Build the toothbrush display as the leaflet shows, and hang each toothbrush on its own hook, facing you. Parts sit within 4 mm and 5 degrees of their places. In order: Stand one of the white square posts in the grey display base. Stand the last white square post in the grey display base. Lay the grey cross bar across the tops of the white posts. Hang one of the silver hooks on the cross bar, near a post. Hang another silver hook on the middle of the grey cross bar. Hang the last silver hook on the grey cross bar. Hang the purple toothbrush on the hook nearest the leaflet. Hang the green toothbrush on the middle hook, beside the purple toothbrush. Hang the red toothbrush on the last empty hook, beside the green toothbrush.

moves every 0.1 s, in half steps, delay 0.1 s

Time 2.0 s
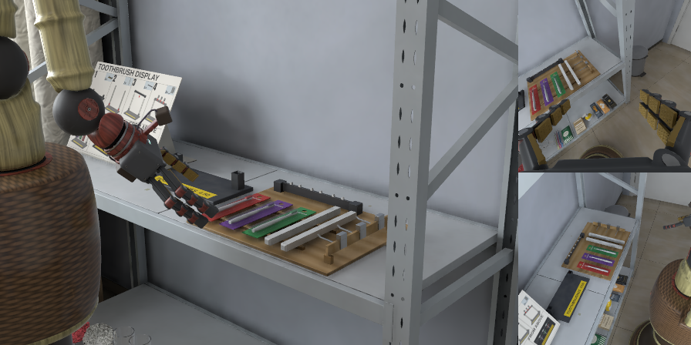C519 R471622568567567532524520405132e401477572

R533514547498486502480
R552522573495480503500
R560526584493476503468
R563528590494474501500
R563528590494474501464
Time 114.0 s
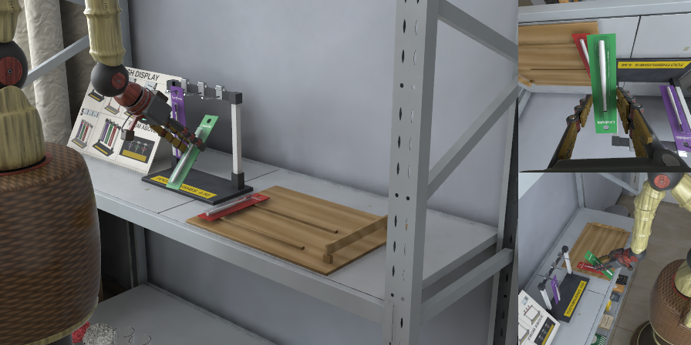C519 R453632690558567547431509572050e406483649

R464494578532492475500
R470496576530492474500
R475496573530494474500
R475496569532494475500
R476496565532494475500
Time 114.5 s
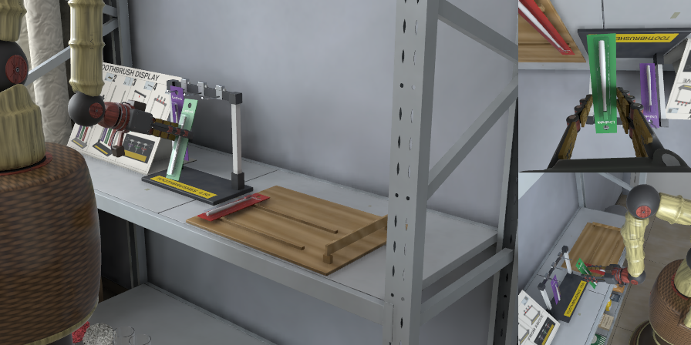C519 R445631710567537564429506571050e400501669

R479498560532494475500
R486496554532496476500
R491498547530496478500
R496496538523498483500
R502496525516500490500
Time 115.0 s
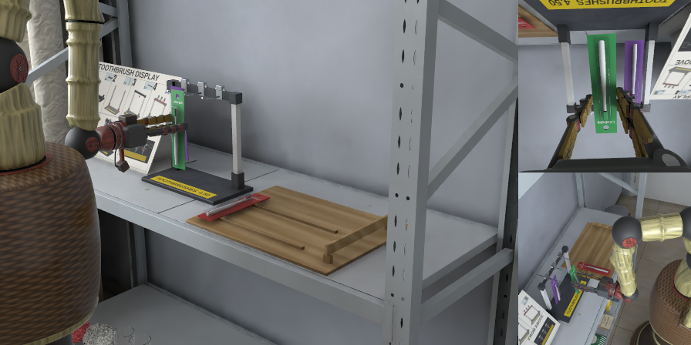C519 R440631724569506572428503569050e395525684

R504494515509500495500
R505498507
Re481506424
hold
hold
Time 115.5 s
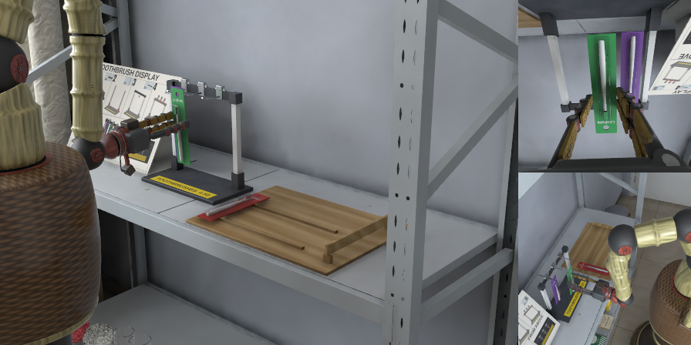C519 R441631730569495572428501569050e396531686

hold
hold
R501496496
R501496494
Re477504424
Re477504426
Re477504428
Re477504428
Re477504428
Re477504428
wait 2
R508498503502500500500
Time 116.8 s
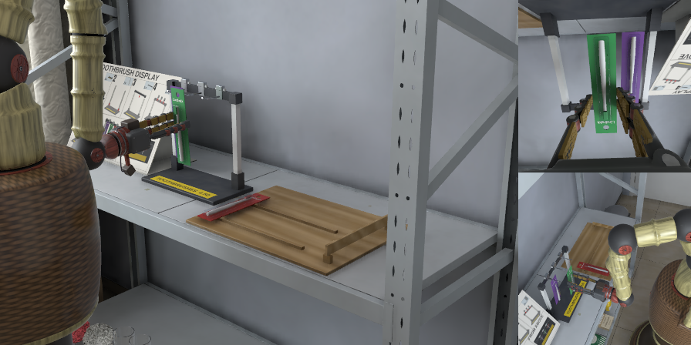C519 R441631730569495572428501569050e396531686

R515500510
R518500513
R516498513
R512498512
R512498512
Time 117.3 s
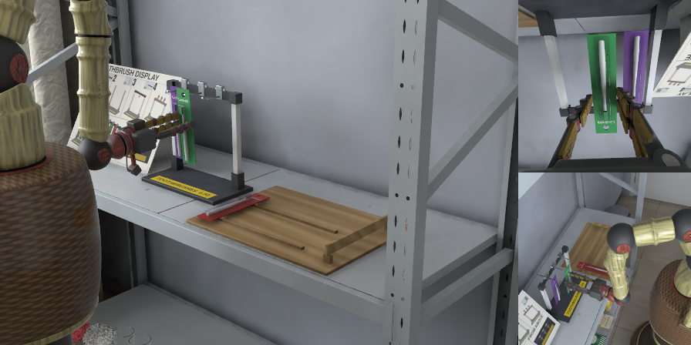C519 R445632733569494572428500569050e398531686

R512500512
R514502512
R518502515
R520502517
R516502515
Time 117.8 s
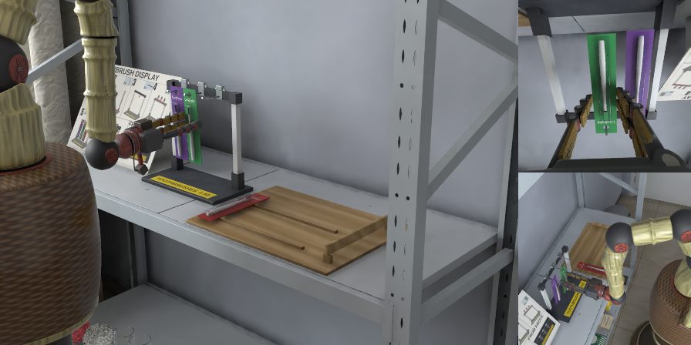C519 R449633737569494572428500569050e401533686

R511504510
R505500505
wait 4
R500496498500500500511
hold
hold
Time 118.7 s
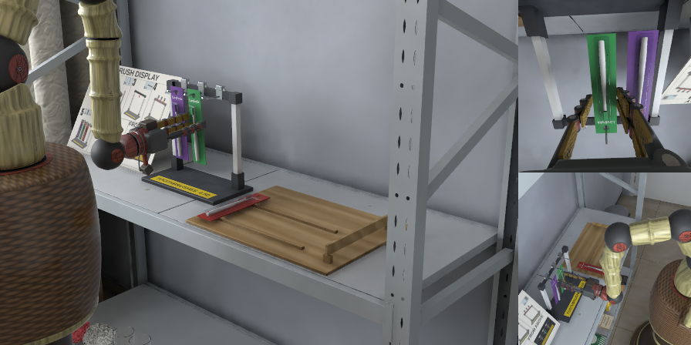C519 R451634739569495572428500569050e402534687

hold
hold
hold
hold
hold
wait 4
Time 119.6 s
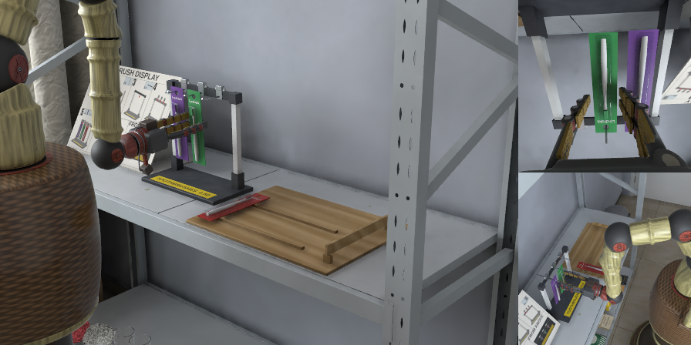C519 R451634739569495572428500569061e402533687

hold
hold
hold
hold
hold
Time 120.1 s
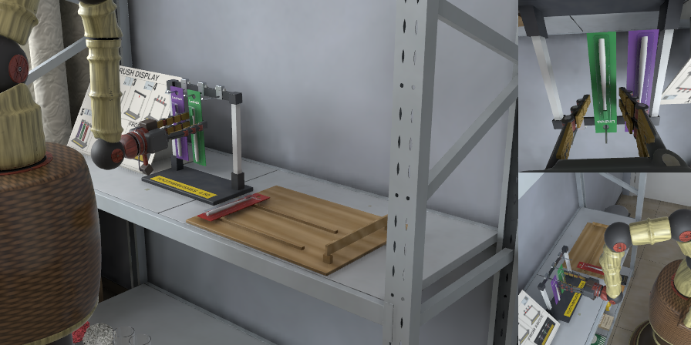C519 R451634739569495572428500569061e402533687

hold
R480496475
R462498454498498502500
R460500441486498510500
R476504444477498519500
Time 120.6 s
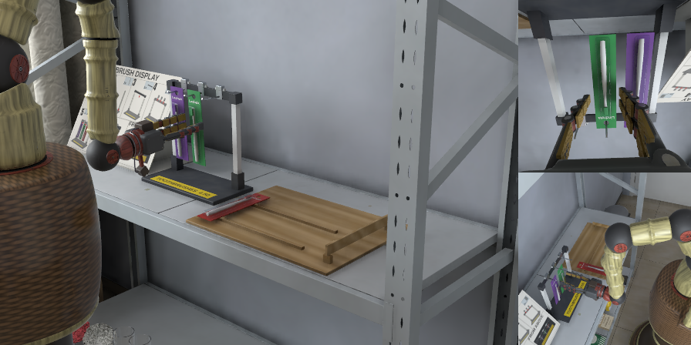C519 R449634737569495572428500569061e401533686

R499506451470498524500
R520510461470500528500
R533510467469502530500
R535510467469502530500
R536510465470500528500
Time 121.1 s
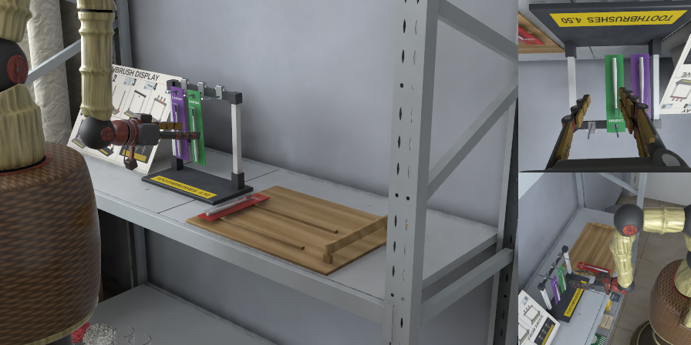C519 R448637724566527570427502568061e403514676

R538512463470500528500
R540512462470500528500
R540512462468498525500
R540512462466496523500
R540512462466496523500
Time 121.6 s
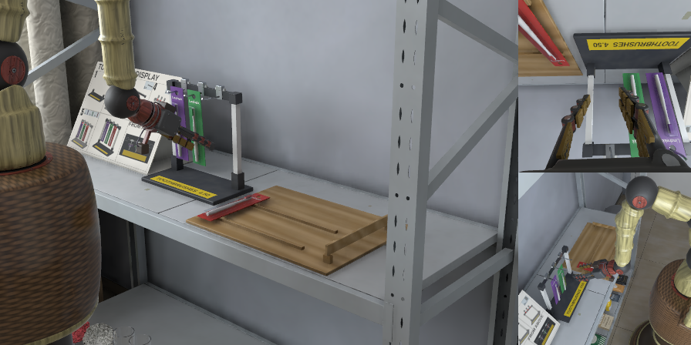C519 R458641715555559559426502567061e411497662

R540512462466498525500
R538512459466502525500
R538512459468504525500
R536512461470506526500
R534510465472506524500
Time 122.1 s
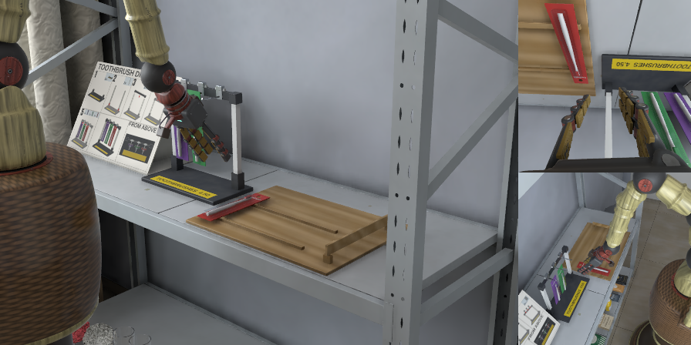C519 R468645706539584538424505565061e416488654

R527508472476504523500
R524508473479504521500
R529510466478504525500
R534512461475506529500
R534516465475506529500
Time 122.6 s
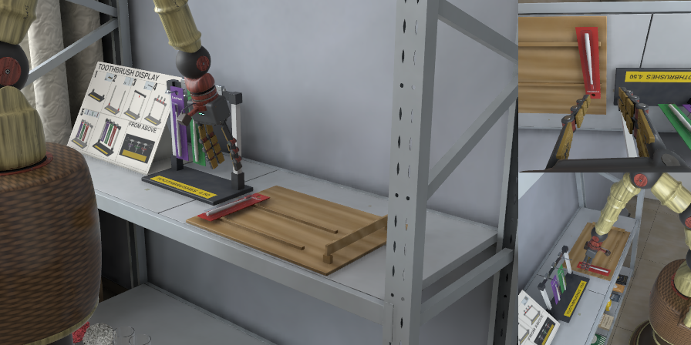C519 R475648698520596518425504566061e424489654

R529522470478504525500
R517530478485504518500
R508530489490502511500
R501522494
R499510496
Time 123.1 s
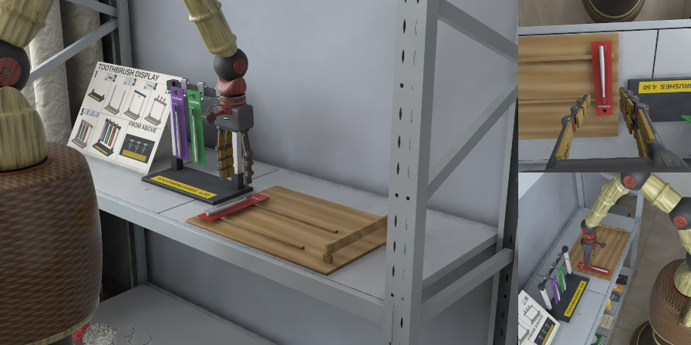C519 R481654693502600502427500569061e435497656

hold
Re518502513
Re518502513
Re516504513
hold
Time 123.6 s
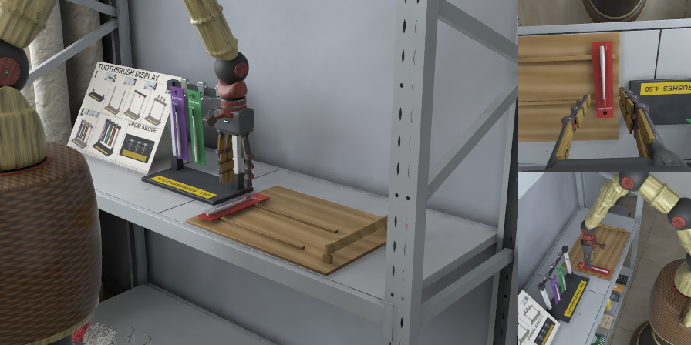C519 R481656692501600501427500569061e436498657

R500502498
R501522496
R499542496
R499552496
R501548496500500500500
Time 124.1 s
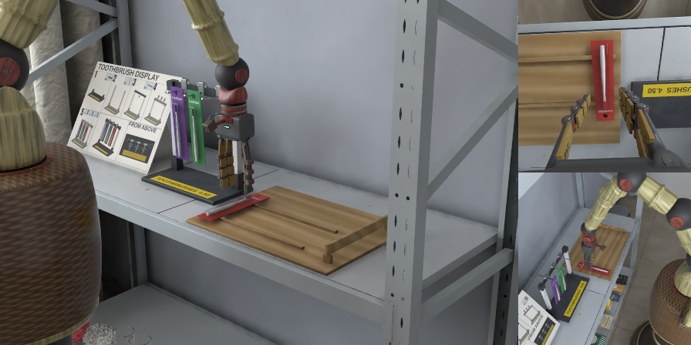C519 R482659692501600501427500569061e438502659

R501536496
R498524498
R498512498
R498506498
hold
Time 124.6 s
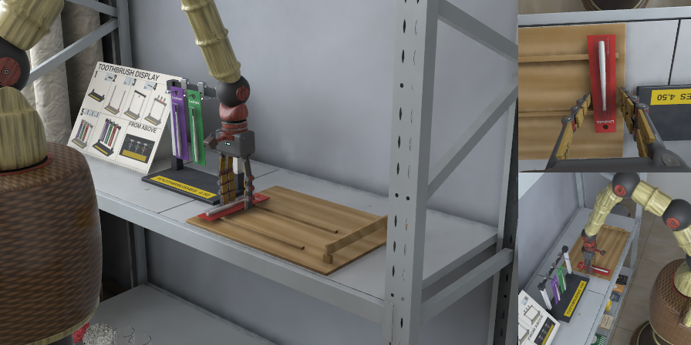C519 R481670692501600500427500569061e441508661

R500498498
R500496498500500500487
hold
hold
hold
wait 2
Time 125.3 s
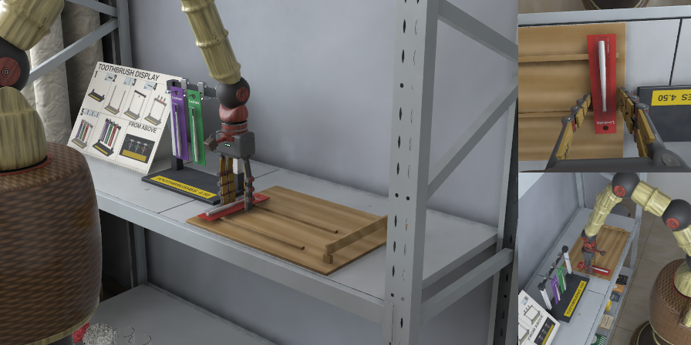C519 R482671692501600500427500569059e441509662

hold
hold
hold
R500498498500500500497
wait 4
R498468498502500498500
R496438497503500496500
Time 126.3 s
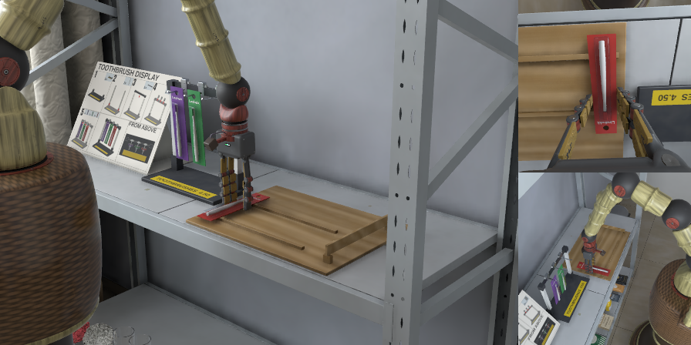C519 R482671692501600500427500569050e442509662

R488408498510500487500
R474402498517500480500
R464410499522500473500
R457432502525498469500
R453452503527498470500
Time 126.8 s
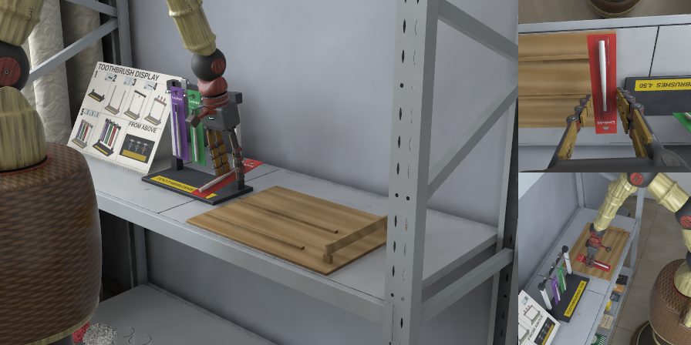C519 R476650692517598513428503569050e428491653

R453462503527498470500
R453468503527498472500
R453472505528498472500
R454472509530498472500
R458474512530498474500
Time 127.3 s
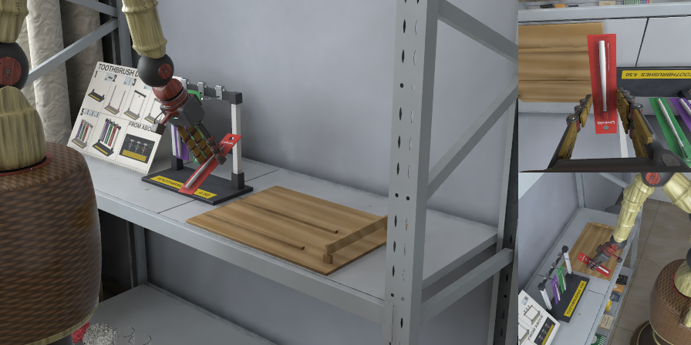C519 R464641693541584536428506569050e415483648

R463476517530500474500
R468478522532500475500
R472480526532500473500
R477482529532500473500
R483484532530498472500
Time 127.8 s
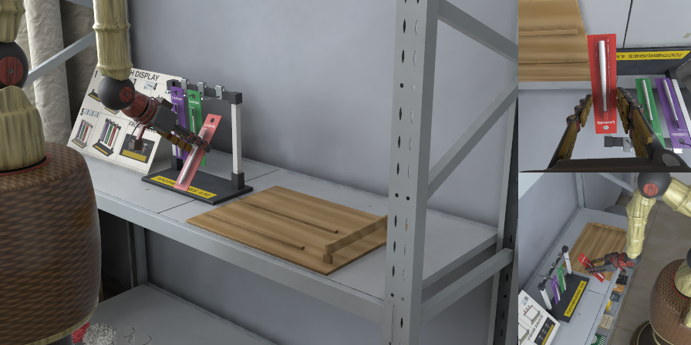C519 R456636699558559556429504570050e411490653

R487486534530496472500
R490488537532496473500
R491490535532498473500
R491490533532498473500e517598573
R491490533530496472500
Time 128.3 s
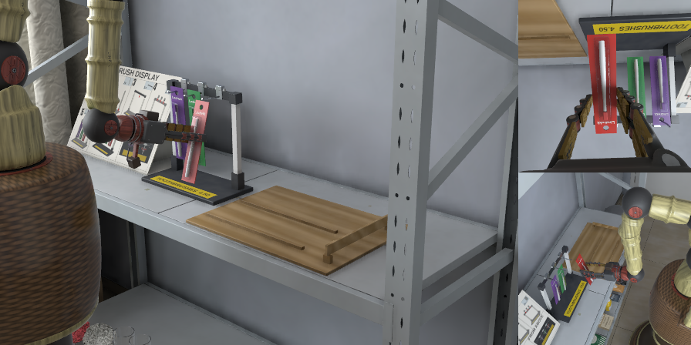C519 R453633708568527568429502570050e411508666

R495492532530496474500
R500494528528498476500
R503492521521500481500
R506494517514500486500
R508496511509500493500
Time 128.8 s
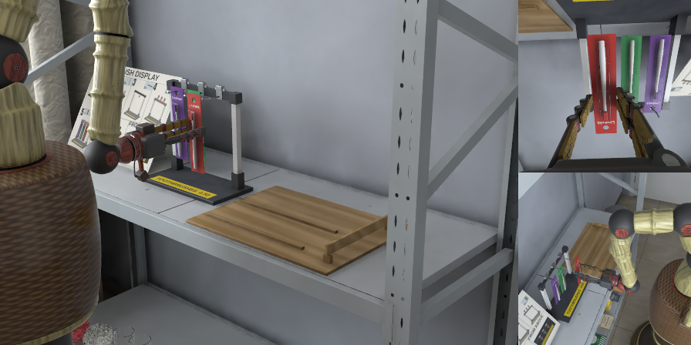C519 R453632716569498572428501569050e413529678

R507498505
hold
hold
R500496498
hold
hold
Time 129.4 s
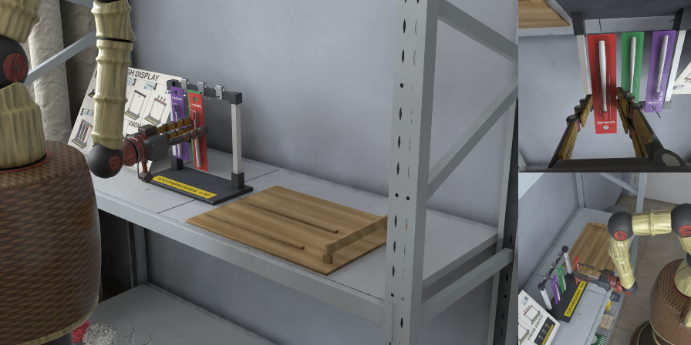C519 R454632717569494572428501569050e414532679

hold
R505498505
R512500512
R516500517
R516500515
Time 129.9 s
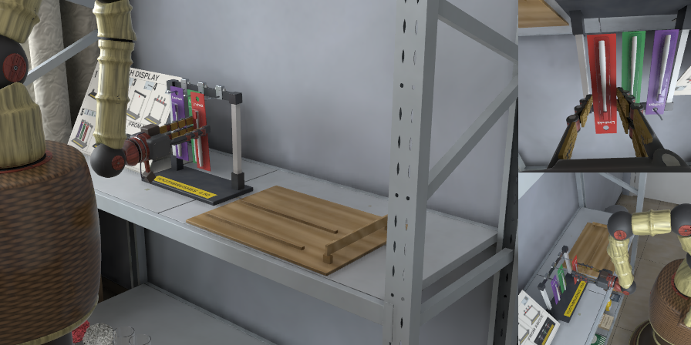C519 R456632719569494572428501569050e414532679

R512500512
R512500512
R512500512
R514500514
R518500515
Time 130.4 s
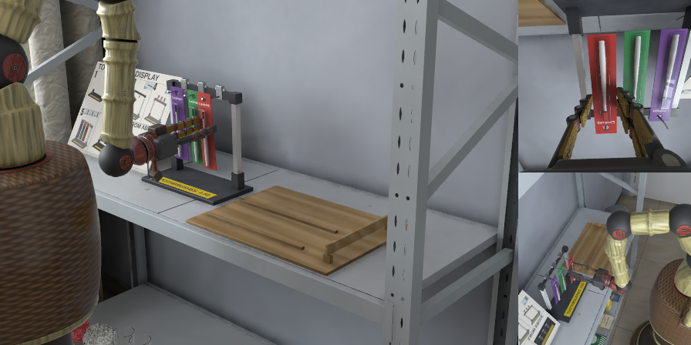C519 R459633723569494572428501569050e416533679

R520500517
R518502515
R513504510
R505502505
R502498500
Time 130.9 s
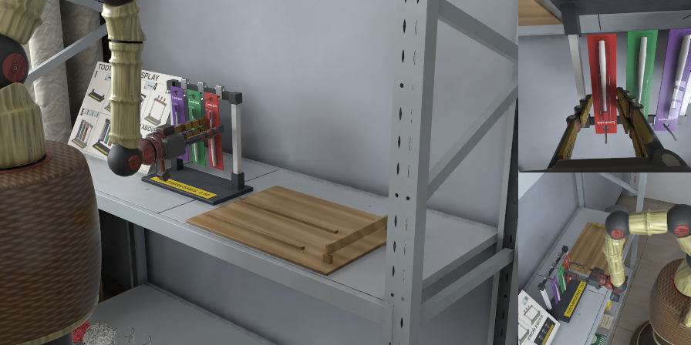C519 R464635728569494572428501569050e417534680

hold
hold
hold
R498496498500500500511
hold
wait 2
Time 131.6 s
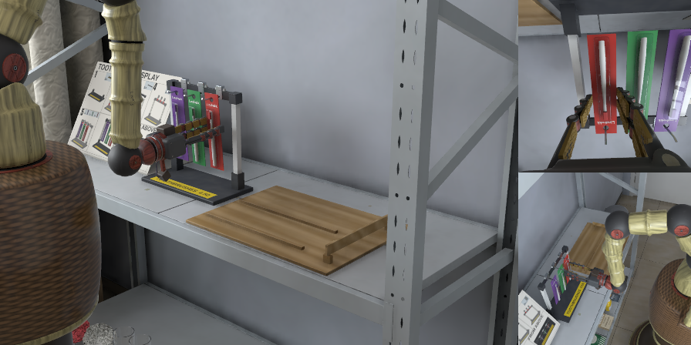C519 R464635728569494572428501569051e417534680

hold
hold
hold
hold
hold
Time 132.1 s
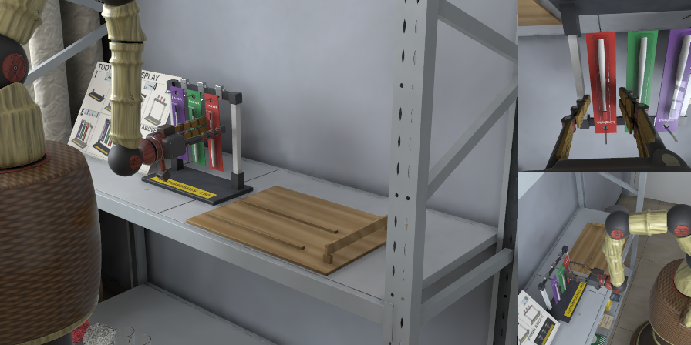C519 R464635728569494572428501569061e417534680

R483494479500500500507
R466490460500500500516
R453488448
R451490448502500500519
R462492458
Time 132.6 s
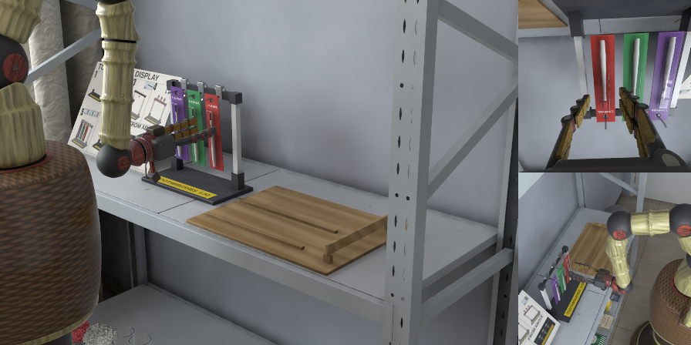C519 R457633720569495572428501569064e415533679

R474494470
R488494484
R493496491
hold
hold
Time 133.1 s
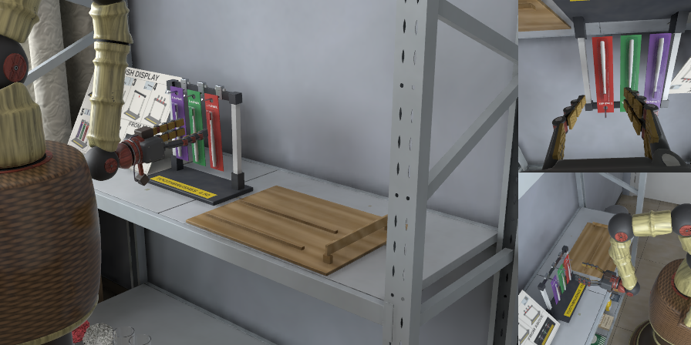C519 R452633715569494572428500569080e413533679

hold
hold
hold
hold
hold
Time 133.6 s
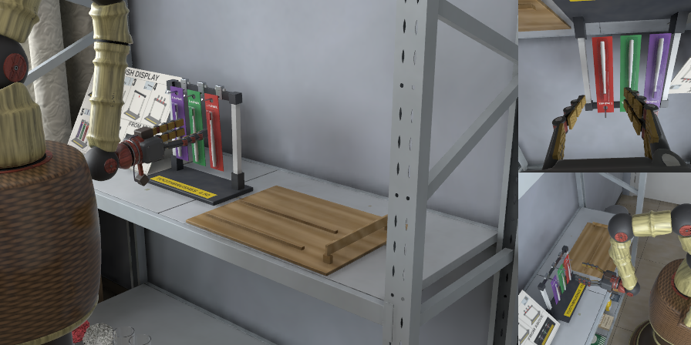C519 R452633715569494572428500569080e412534679

hold
hold
hold
hold
hold
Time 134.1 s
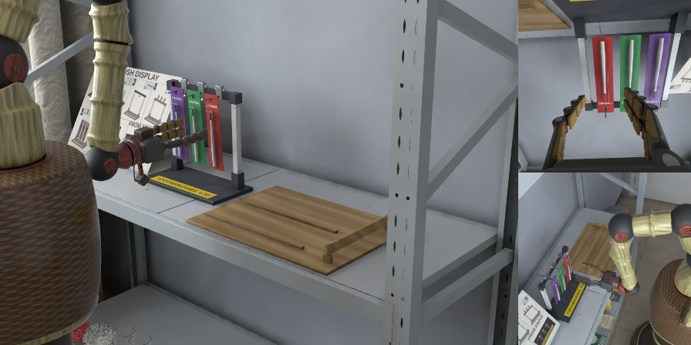C519 R452633715569494572428500569080e412534679

done
